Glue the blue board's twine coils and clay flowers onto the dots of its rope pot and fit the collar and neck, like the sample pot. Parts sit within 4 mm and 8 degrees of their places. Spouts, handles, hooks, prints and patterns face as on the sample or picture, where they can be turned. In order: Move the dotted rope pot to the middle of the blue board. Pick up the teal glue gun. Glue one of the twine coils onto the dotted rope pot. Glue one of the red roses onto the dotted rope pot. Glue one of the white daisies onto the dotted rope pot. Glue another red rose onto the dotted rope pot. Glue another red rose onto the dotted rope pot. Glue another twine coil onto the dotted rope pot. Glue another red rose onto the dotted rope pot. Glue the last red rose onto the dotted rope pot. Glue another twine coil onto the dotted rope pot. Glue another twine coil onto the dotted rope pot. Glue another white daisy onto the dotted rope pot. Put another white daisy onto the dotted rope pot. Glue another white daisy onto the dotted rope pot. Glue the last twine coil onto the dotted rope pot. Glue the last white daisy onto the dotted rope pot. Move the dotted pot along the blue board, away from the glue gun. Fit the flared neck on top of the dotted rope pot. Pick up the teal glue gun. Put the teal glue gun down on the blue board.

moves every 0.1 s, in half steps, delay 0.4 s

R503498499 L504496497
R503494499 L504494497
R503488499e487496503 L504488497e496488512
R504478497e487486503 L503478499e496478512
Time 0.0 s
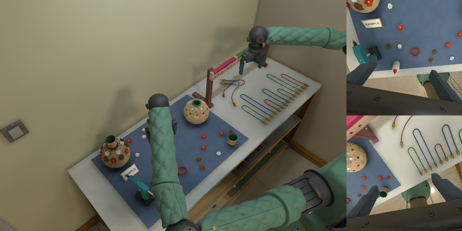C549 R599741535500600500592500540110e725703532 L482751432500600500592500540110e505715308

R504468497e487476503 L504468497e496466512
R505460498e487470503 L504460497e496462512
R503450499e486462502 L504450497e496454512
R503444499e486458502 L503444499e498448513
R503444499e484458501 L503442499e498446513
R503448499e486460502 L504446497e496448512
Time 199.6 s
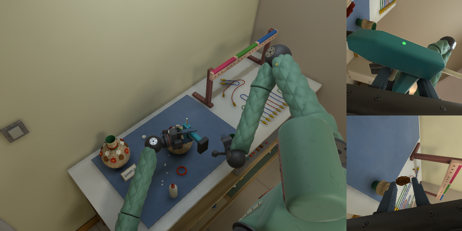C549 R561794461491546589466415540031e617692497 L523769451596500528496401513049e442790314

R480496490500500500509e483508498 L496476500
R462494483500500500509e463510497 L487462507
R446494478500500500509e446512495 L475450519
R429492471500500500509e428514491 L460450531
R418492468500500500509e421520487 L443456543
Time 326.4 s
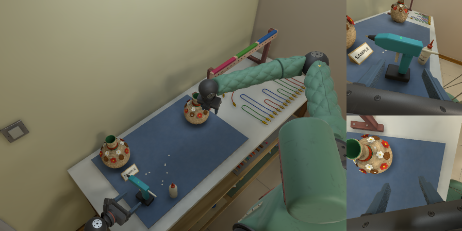C549 R542766485513596525589500454060e659700493 L447796380557537574580499440078e428750216

hold
hold
hold
hold
hold
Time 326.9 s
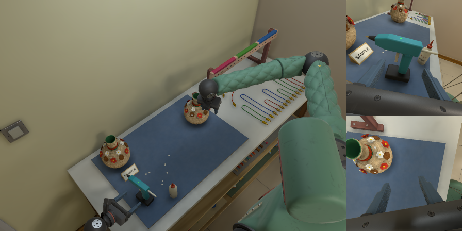C549 R542766485513596525589500454060e659700493 L447796380557537574580499440078e428750216

hold
hold
hold
hold
hold
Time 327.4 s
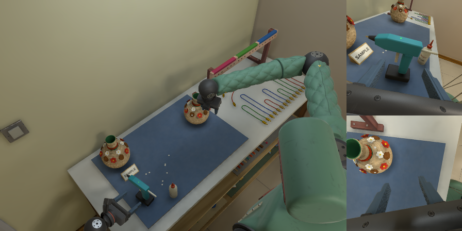C549 R542766485513596525589500454060e659700493 L447796380557537574580499440078e428750216

done
